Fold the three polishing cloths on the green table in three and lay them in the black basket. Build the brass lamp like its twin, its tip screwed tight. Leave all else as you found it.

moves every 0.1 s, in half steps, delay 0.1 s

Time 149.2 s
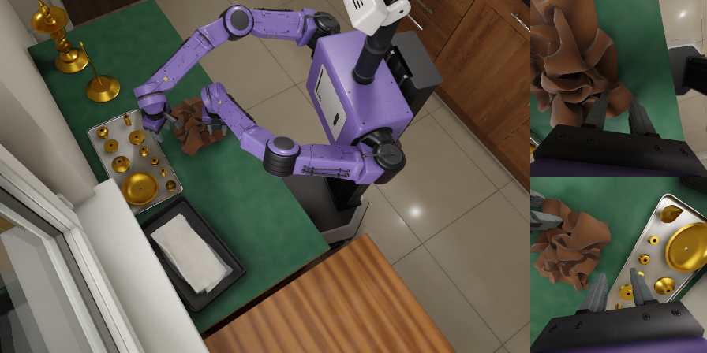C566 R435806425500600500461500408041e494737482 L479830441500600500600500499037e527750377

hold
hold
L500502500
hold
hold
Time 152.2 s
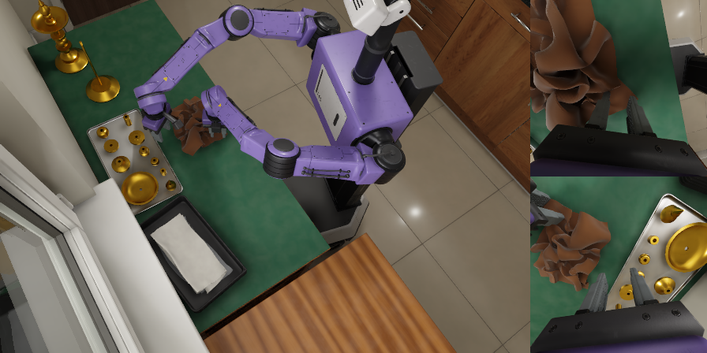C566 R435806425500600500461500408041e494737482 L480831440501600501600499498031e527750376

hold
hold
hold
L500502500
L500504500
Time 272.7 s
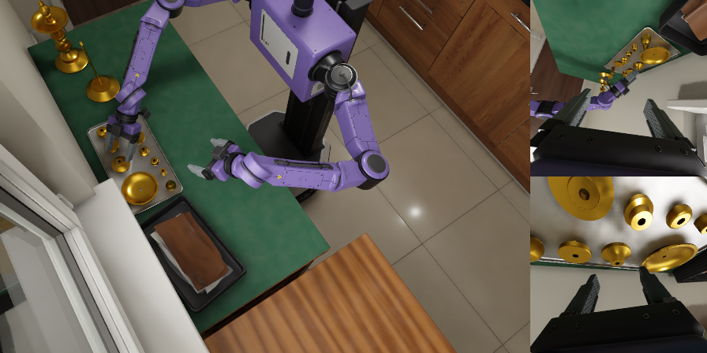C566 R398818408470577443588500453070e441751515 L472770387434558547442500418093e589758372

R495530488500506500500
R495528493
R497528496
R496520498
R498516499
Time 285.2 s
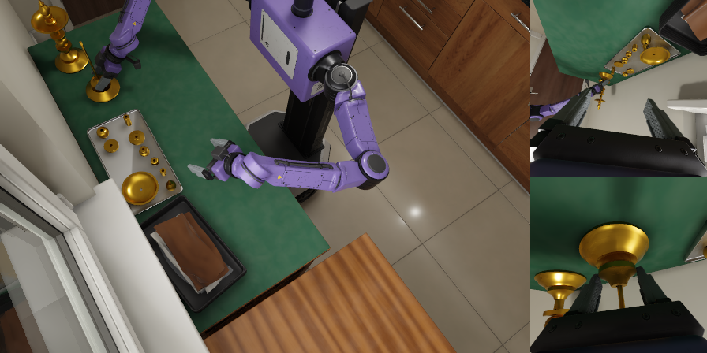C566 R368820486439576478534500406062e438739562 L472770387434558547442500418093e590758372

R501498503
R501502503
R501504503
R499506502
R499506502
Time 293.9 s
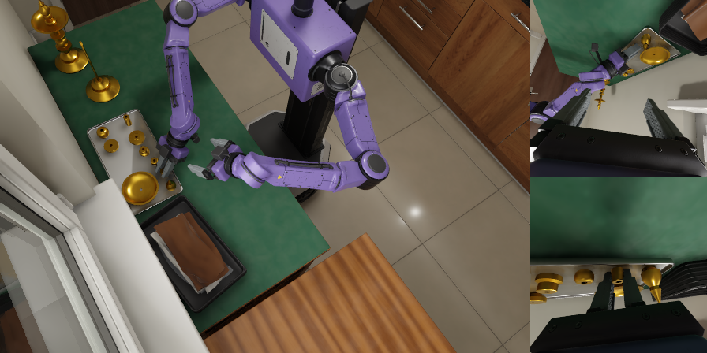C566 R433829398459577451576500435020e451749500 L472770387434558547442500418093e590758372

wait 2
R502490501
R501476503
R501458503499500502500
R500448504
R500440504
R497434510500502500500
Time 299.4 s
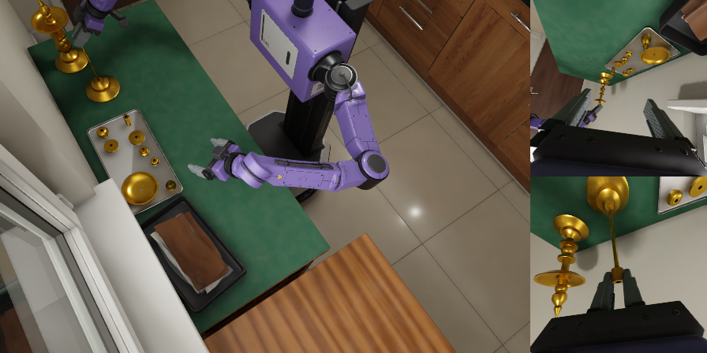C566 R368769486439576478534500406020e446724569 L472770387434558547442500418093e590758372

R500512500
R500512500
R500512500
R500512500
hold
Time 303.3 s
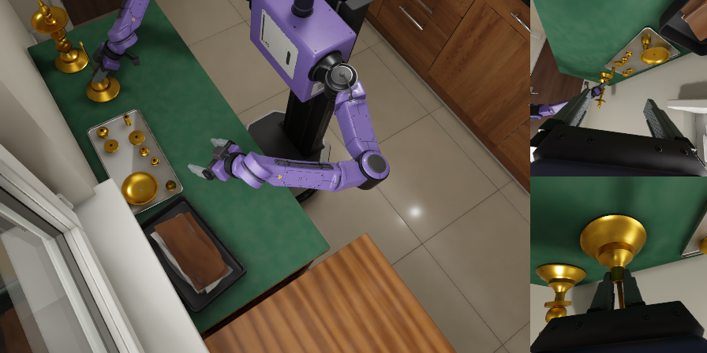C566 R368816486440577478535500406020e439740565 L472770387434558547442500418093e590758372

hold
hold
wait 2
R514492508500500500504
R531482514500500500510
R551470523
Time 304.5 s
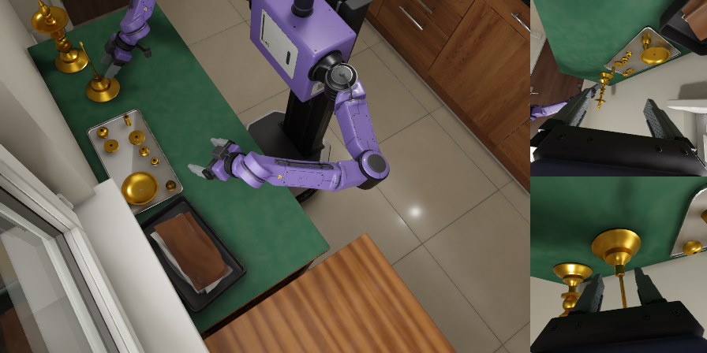C566 R380808490439576477535500406055e443736575 L472769387434558547442500418093e589758372

R566470431501486498500e494480472
R573472414501484498504
R576476400500484500500
R573484396500484500500
R565494399500484500500
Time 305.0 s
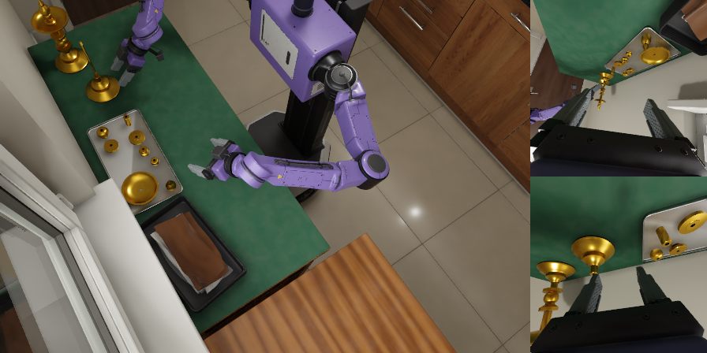C566 R394802475442576472544500410062e442732568 L472770387434558547442500418093e589758372

R555506400500486500500
R546524397498486499500
R538542394498486499500e485520401
R530558392500486500500e486534398
R523566397500486500500
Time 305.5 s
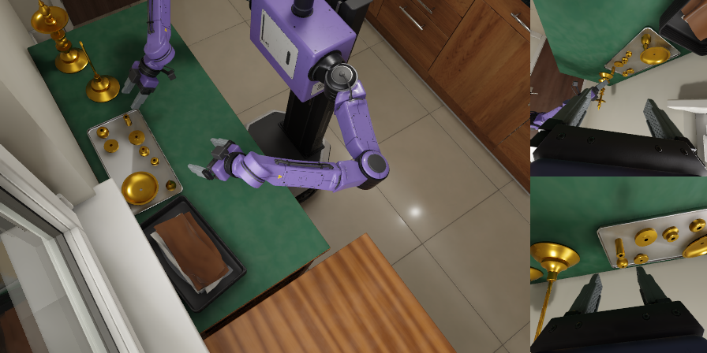C566 R406804453445576466554500416062e439729549 L472769387434558547442500418093e589758372

R514566414500488500500
R505560435498488499500
R496552461
R489546478497494501500
R485540490
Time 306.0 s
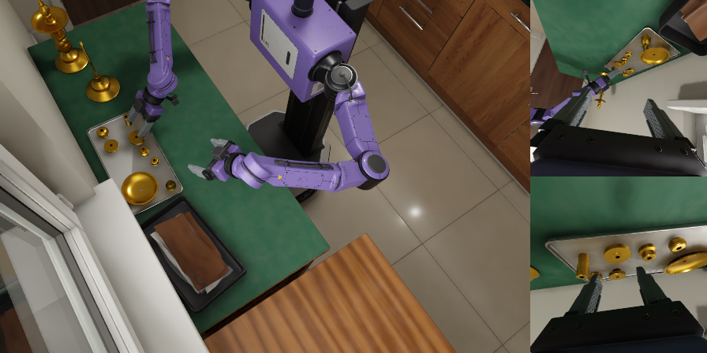C566 R409818435449577461561500421062e438738531 L472770387434558547442500418093e590758372

R486538492
R489536494500500500500
R491532495
R495524497
R495516497
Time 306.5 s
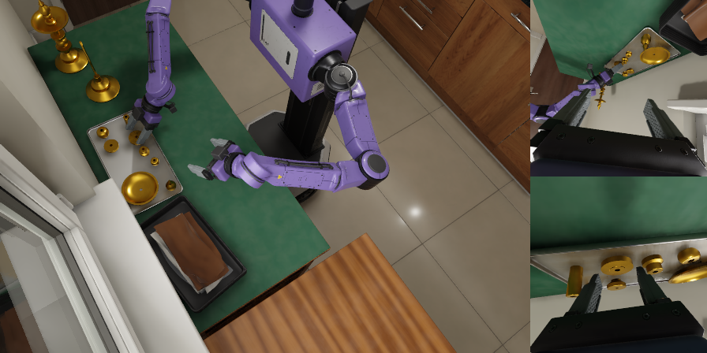C566 R406826433449577461561500421062e438743528 L472770387434558547442500418093e590758372

hold
hold
hold
R500502500
R500504500500500500483
hold
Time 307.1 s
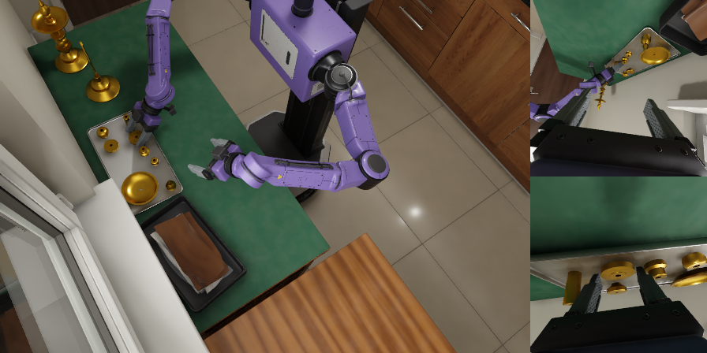C566 R406829432449576461561500421062e438745527 L472770387434558547442500418093e590758372

hold
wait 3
R502492501
R502480501
R500462500
R500448500
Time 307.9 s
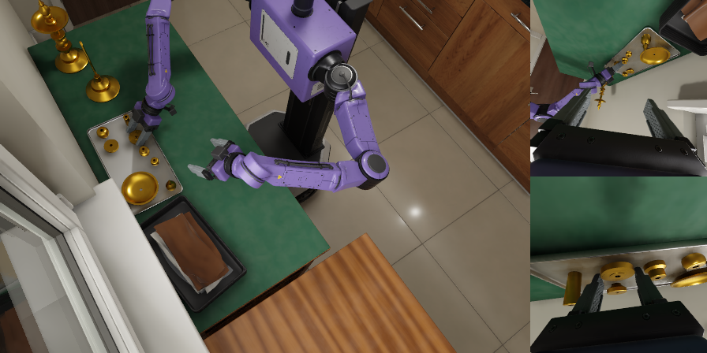C566 R406828432449577461561500421055e438744527 L472770387434558547442500418093e590758372

R500438500e501472519
R501436503
R498432504500502500500
R497428505500504500500
R492418514500506500500
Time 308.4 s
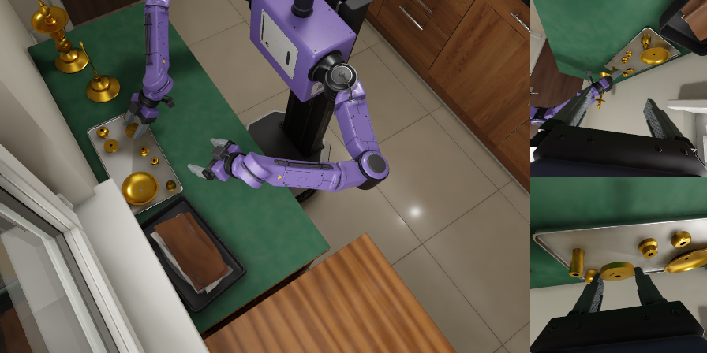C566 R406816433449577461561500421055e438738530 L472770387434558547442500418093e590758372

R484410526500510500500
R477402540500512500500
R468398551500512500500
R463398562500512500500
R460402567500512500500
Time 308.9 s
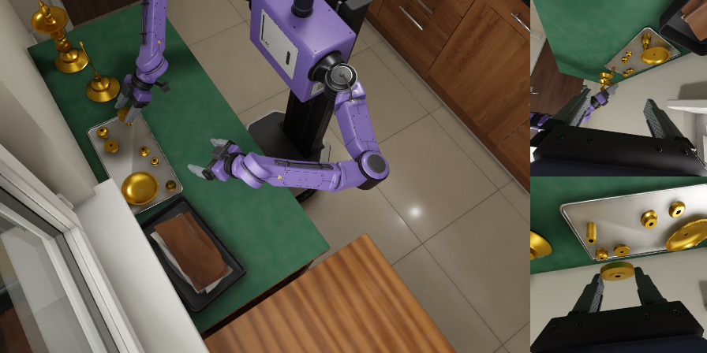C566 R402796439447577464556500417055e440728538 L472770387434558547442500418093e589758372

R456410570500512500500e509476564
R455420571500512500500
R449432575500512500500
R444438579500512500500
R434444585502512501500
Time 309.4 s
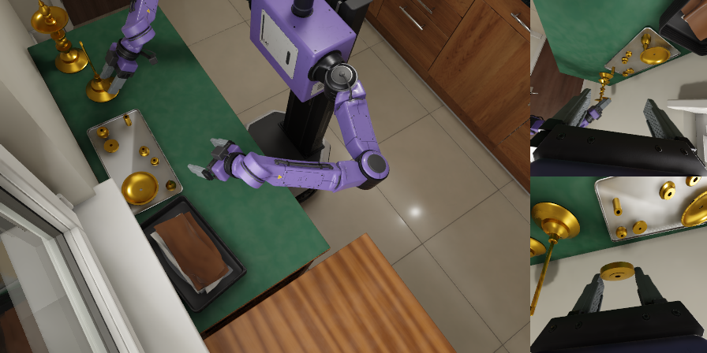C566 R393777454444577469549500413055e443722552 L472770387434558547442500418093e590758372

R429448591502512501500
R423454593499512502500
R422458592499512502500
R431468583500514500500
R442476571500512500500
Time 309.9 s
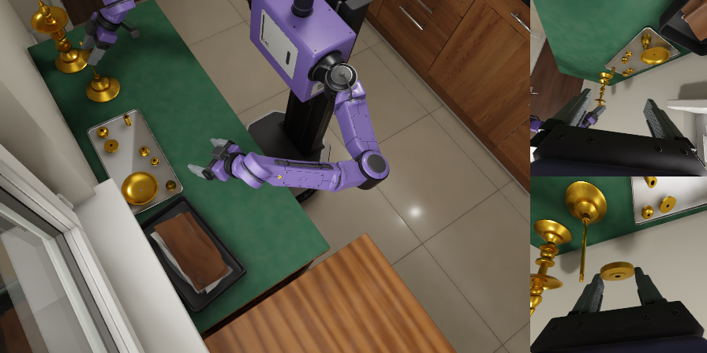C566 R377767473441576473541500409055e445722564 L472770387434558547442500418093e590758372

R458488553500510500500
R470496539
R483502523502504501500
R491504513
hold
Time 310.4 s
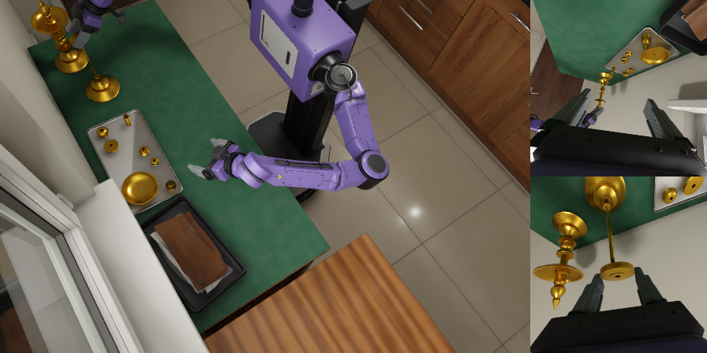C566 R368764485440577477535500406055e446723568 L472770387434558547442500418093e590758372

hold
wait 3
R502500501
R504502502
R504504502
R502506501
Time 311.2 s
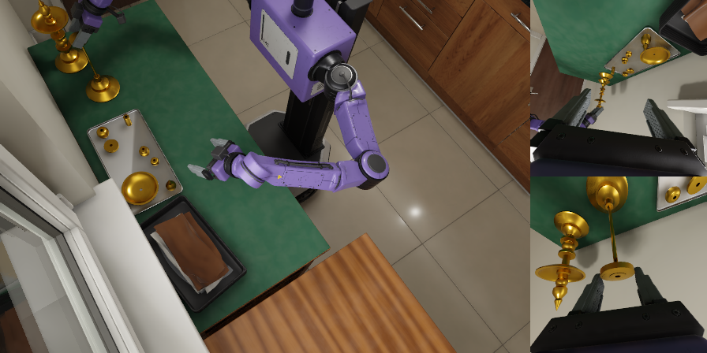C566 R367765486439577478534500406055e446724569 L472770387434558547442500418093e590758372

R502506501
R502508501
R502508501
R500510500
R500510500
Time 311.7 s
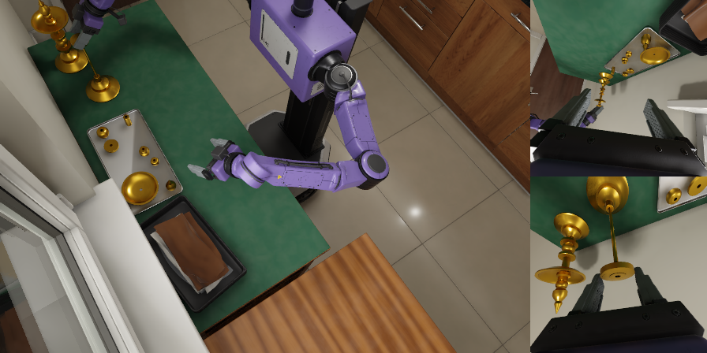C566 R367767486439577478534500406055e445724569 L472770387434558547442500418093e590758372

R500510500
R502510501
R502510501
R502510501
R500512500
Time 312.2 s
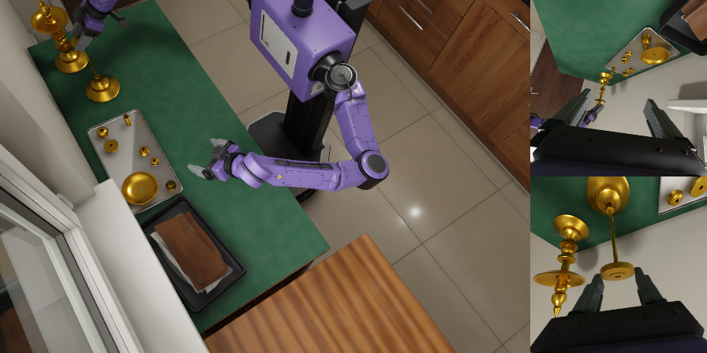C566 R367769486439577478534501406055e445725569 L472770387434558547442500418093e590758372

R500510500
hold
hold
hold
hold
hold
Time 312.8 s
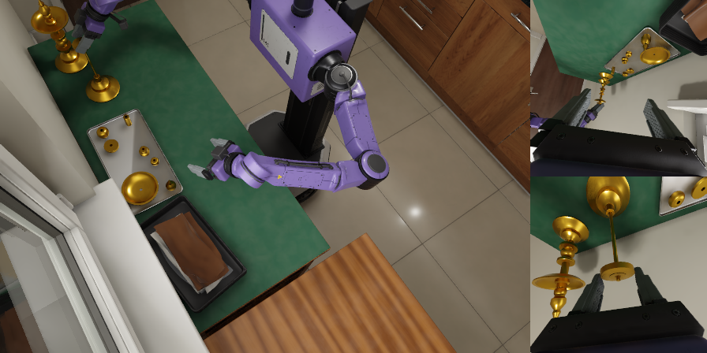C566 R367771486439577478534500406055e445726569 L472770387434558547442500418093e590758372

R503508499
R503520499
R502538501
R500546500
R500554500
R502554501
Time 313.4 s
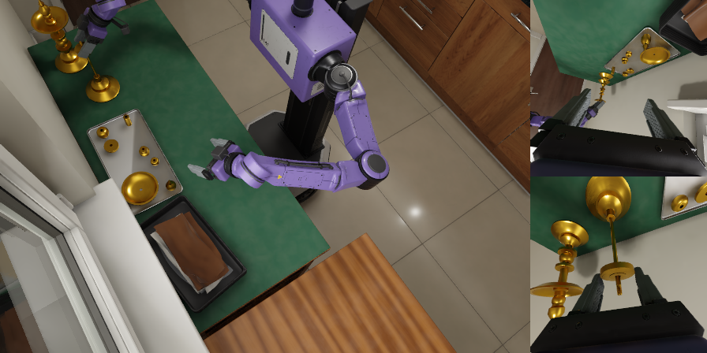C566 R367778486439577478534501406055e444727569 L472770387434558547442500418093e590758372

R502554501
R502554501e492524502
R500554500
R500554500
R500554500
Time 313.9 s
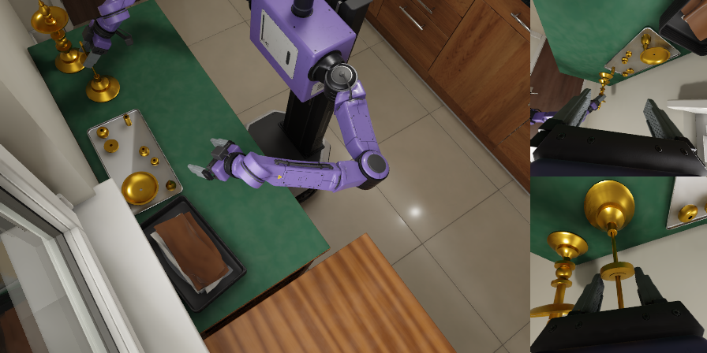C566 R367790486439577478534500406055e442732569 L472770387434558547442500418093e590758372

R503554499
R503554499
R502554501
R500554500
R502552501
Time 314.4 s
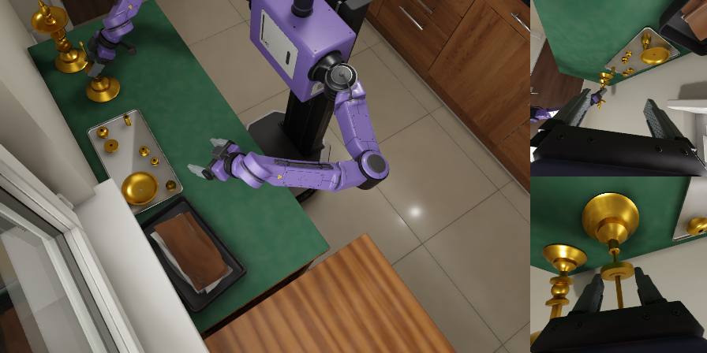C566 R367803486439577478534501406055e441735568 L472770387434558547442500418093e590758372

R502544501
R502532501
R500518500
hold
hold
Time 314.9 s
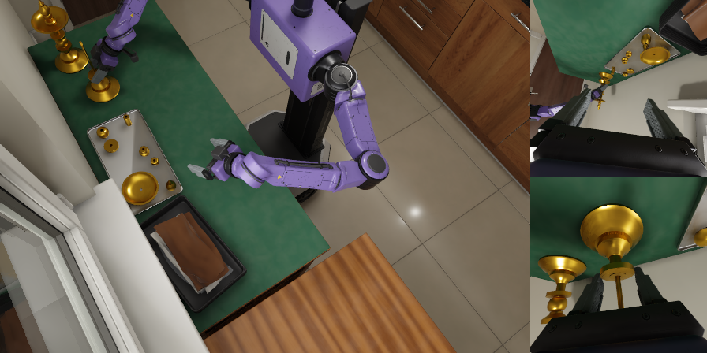C566 R367810486439576478534500406055e439738566 L472770387434558547442500418093e590758372

hold
R502502501500500500513
hold
hold
hold
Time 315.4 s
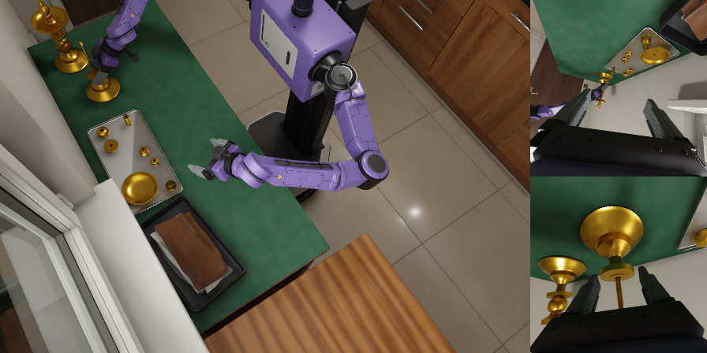C566 R368811486439576478534500406068e439739566 L472770387434558547442500418093e590758372

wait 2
R516490508
R534480518498500499495
R554468526
R563462527498502499497
R556462518
R544468503501500498500
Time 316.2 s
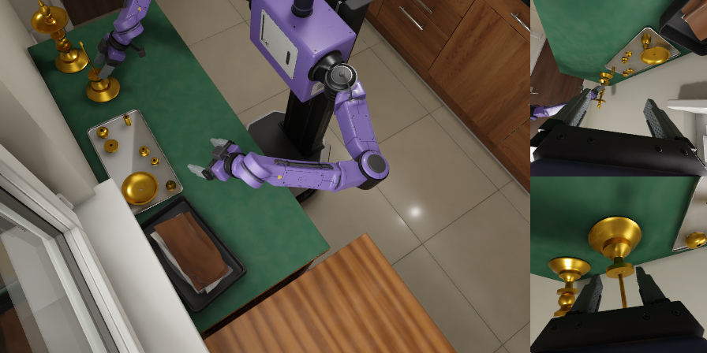C566 R375806489439576477534499406060e442737574 L472769387434558547442500418093e589758372

R533474477501496498500e502490496
R527480449501494498495e491488470
R528484417500492500500e482482440
R531486394500490500500e478478418
R533486382500490500500e479478407
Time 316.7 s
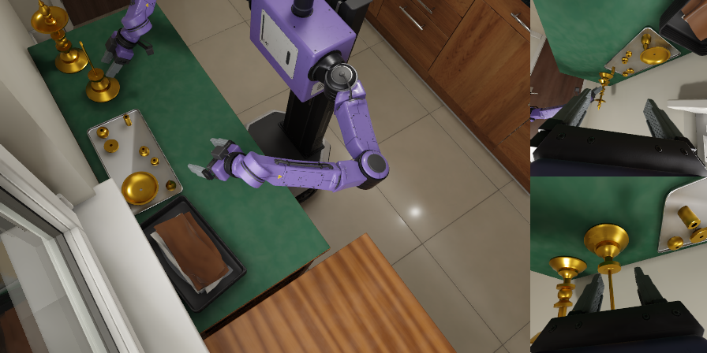C566 R383800483440577476537499407055e443734572 L472769387434558547442500418093e589758372

R529490382500490500497
R516496393500490500500
R503504404499490502500
R488518412499492502500
R476532413500492500500
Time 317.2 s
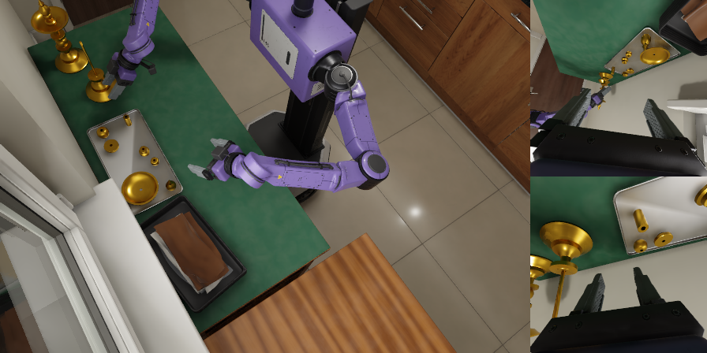C566 R388799459442577472543500410052e439731552 L472770387434558547442500418093e589758372

R465544413498494499500
R462552419498494499497
R463556433499494502500
R467556451499494502500
R475550471499494502500
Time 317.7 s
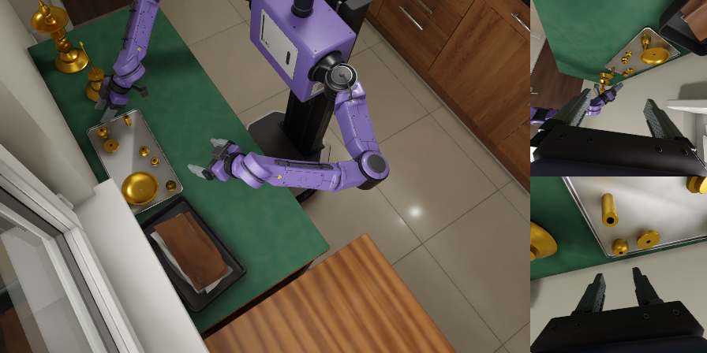C566 R381808440444577470547500412049e438739532 L472770387434558547442500418093e590758372

R482544486
R488540493
R490538497
R493538496
R494538499
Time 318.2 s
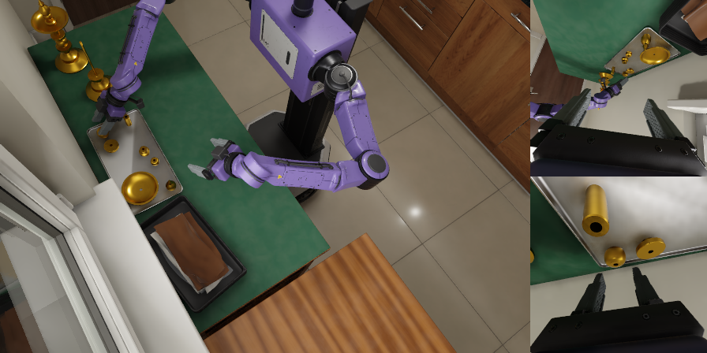C566 R378818436444577468550500413049e438746526 L472770387434558547442500418093e590758372

R496536498
R496534500
R498528499
R498520499
R500512500
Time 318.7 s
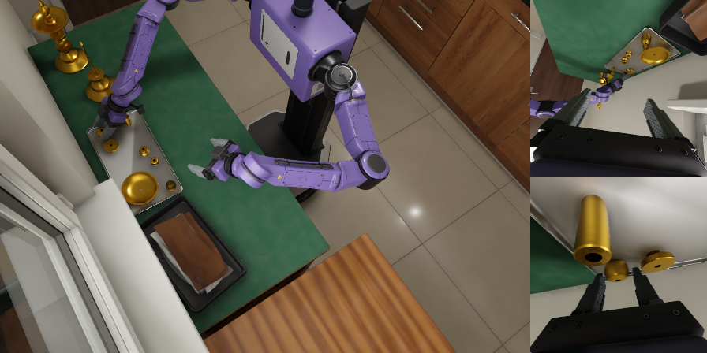C566 R377826435444577468550500413049e438751524 L472770387434558547442500418093e590758372

hold
hold
hold
hold
R499498502
R498498504500500500481
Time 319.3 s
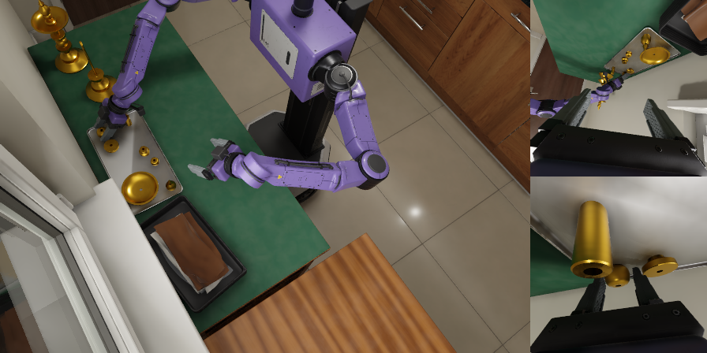C566 R377828435444577468550500413049e438752523 L472770387434558547442500418093e590758372

hold
R499500502
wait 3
R499490502
R499480502
R500464500
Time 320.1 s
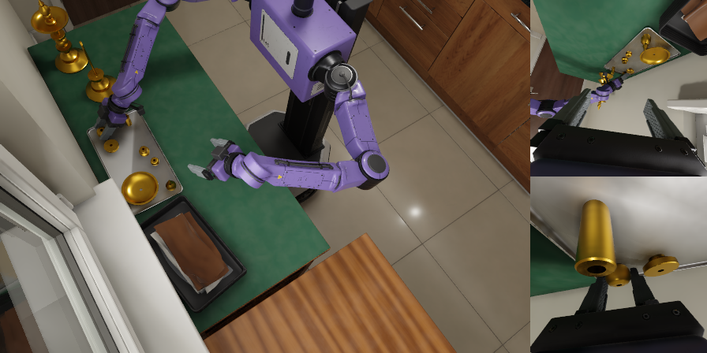C566 R376827436444577468550500413041e438751524 L472770387434558547442500418093e590758372

R502452501e498478512
R502440501e499472515
R502434501e499470515
R502430501e500468513
R502426505500502500500
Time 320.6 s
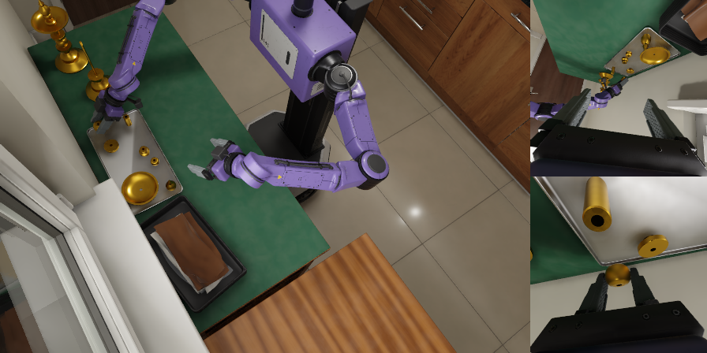C566 R376816436444577468550500413041e438746526 L472770387434558547442500418093e589758372

R502420513500504500500
R502410522500506500500
R501402537500506500500
R501396548500508500500
R501396562500508500500
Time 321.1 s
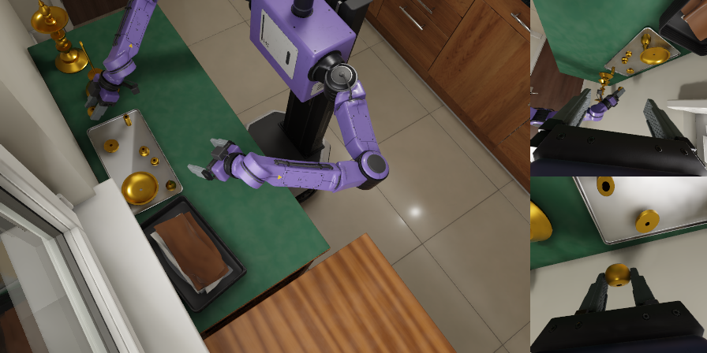C566 R377798440443577470547500412041e438737532 L472770387434558547442500418093e590758372

R500396568500508500500
R498406572500508500500
R495414574
R490426583502508501500
R484430594500508500500
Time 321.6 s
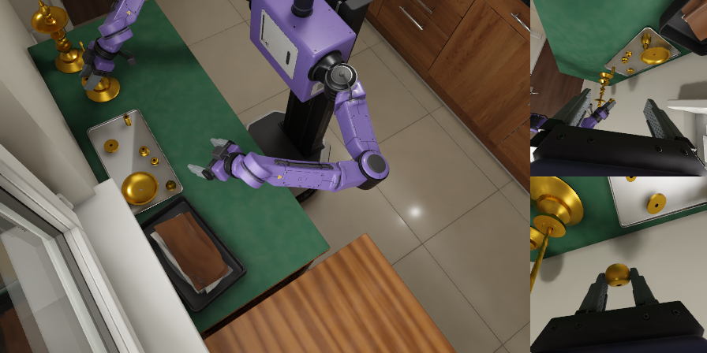C566 R376777455442576473542500409041e441726546 L472770387434558547442500418093e590758372

R479436604500510500500
R475440611500508500500
R473452606500508500500
R474464592501508498500
R475482568
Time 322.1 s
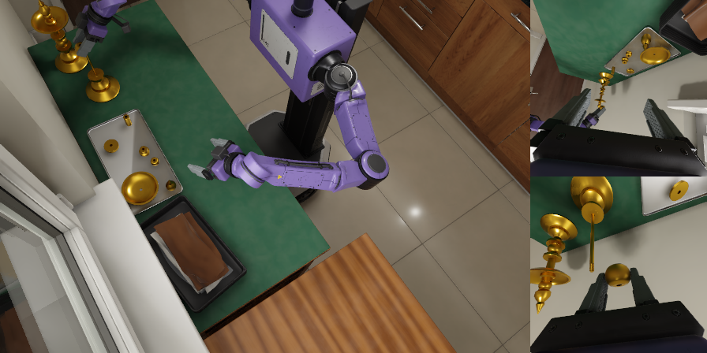C566 R372764478440576476537499407041e444723563 L472769387434558547442500418093e590758372

R479494548502506501500
R486502526
R491504513
R496504507
hold
